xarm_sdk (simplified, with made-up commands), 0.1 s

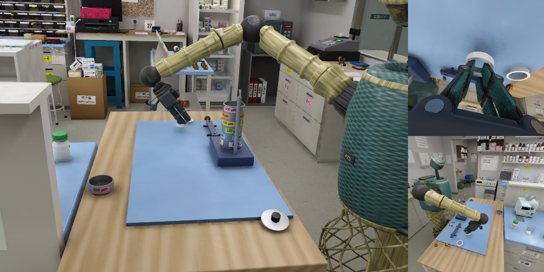R 670 -520 68, -61 2 -79, -3 -100 0, 16. Base. Camera 847 945 581, -17 -91 -37, -99 17 4
arm.set_servo_cartesian([669.8, -520.0, 68.1, -179.9, 37.5, -1.7])
arm.set_gripper_position(122)
base.move(0.0, 0.0, 0.0)

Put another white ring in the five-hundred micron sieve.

arm.set_servo_cartesian([665.0, -490.1, 103.4, -179.9, 37.7, -1.7])
arm.set_gripper_position(123)
